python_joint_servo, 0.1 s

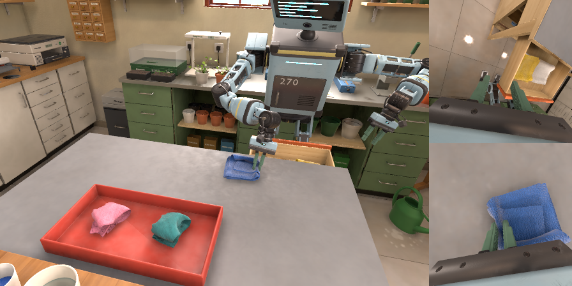R joints 87 25 -75 83 45 -84 56, 612 -158 830, 35 -13 -93, -3 -99 13, 12. L joints 123 93 -119 133 -92 57 -133, 335 338 884, 13 -35 -93, 16 -92 36, 46. Torso joints 436. Base. Camera 1543 -146 1476, -85 -18 -50, -22 98 2
right.servo_j([1.510, 0.434, -1.305, 1.443, 0.777, -1.471, 0.975])
right.gripper.move(0.012)
left.servo_j([2.141, 1.618, -2.073, 2.313, -1.601, 1.003, -2.320])
left.gripper.move(0.046)
torso.move(0.436)
base.move(0.000, 0.000, 0.000)

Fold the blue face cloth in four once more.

right.gripper.move(0.011)
